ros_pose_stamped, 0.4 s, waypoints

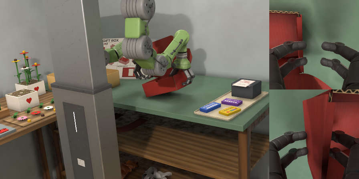R 476 -138 82, 0 4 -100, -1 100 4, 25, tips 18 -20 130, 18 21 130, -18 20 130, -18 -20 131. L 470 112 87, 0 -4 -100, -2 100 -4, 26, tips 18 20 130, 18 -21 130, -18 -21 131, -18 21 130. Base. Camera -1070 -1141 629, 72 63 -29, 63 -77 -9
right_pose: {position: {x: 0.4758, y: -0.1378, z: 0.0821}, orientation: {x: 0.004, y: -1.000, z: -0.018, w: 0.001}}
right_gripper: {position: 0.0245}
right_thumb: {thumb_x: 0.0184, thumb_y: -0.0197, thumb_z: 0.1304}
right_index: {index_x: 0.0184, index_y: 0.0208, index_z: 0.1301}
right_middle: {middle_x: -0.0184, middle_y: 0.0204, middle_z: 0.1301}
right_ring: {ring_x: -0.0184, ring_y: -0.0198, ring_z: 0.1306}
left_pose: {position: {x: 0.4695, y: 0.1119, z: 0.0867}, orientation: {x: 0.012, y: -1.000, z: 0.018, w: 0.001}}
left_gripper: {position: 0.0258}
left_thumb: {thumb_x: 0.0181, thumb_y: 0.0205, thumb_z: 0.1304}
left_index: {index_x: 0.0184, index_y: -0.0213, index_z: 0.1304}
left_middle: {middle_x: -0.0184, middle_y: -0.0209, middle_z: 0.1308}
left_ring: {ring_x: -0.0184, ring_y: 0.0210, ring_z: 0.1303}
base: {forward: 0.0000, left: 0.0000, turn_left: 0.000}

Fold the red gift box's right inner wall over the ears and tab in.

right_pose: {position: {x: 0.4751, y: -0.1536, z: 0.0437}, orientation: {x: 0.003, y: -1.000, z: -0.018, w: 0.001}}
right_gripper: {position: 0.0063}
right_thumb: {thumb_x: 0.0184, thumb_y: -0.0117, thumb_z: 0.1264}
right_index: {index_x: 0.0184, index_y: 0.0078, index_z: 0.1241}
right_middle: {middle_x: -0.0184, middle_y: 0.0074, middle_z: 0.1241}
right_ring: {ring_x: -0.0184, ring_y: -0.0061, ring_z: 0.1235}
left_pose: {position: {x: 0.4721, y: 0.0872, z: 0.0860}, orientation: {x: 0.008, y: -1.000, z: 0.019, w: -0.002}}
left_thumb: {thumb_x: 0.0181, thumb_y: 0.0204, thumb_z: 0.1298}
left_index: {index_x: 0.0184, index_y: -0.0219, index_z: 0.1306}
left_middle: {middle_x: -0.0184, middle_y: -0.0208, middle_z: 0.1309}
left_ring: {ring_x: -0.0184, ring_y: 0.0213, ring_z: 0.1304}
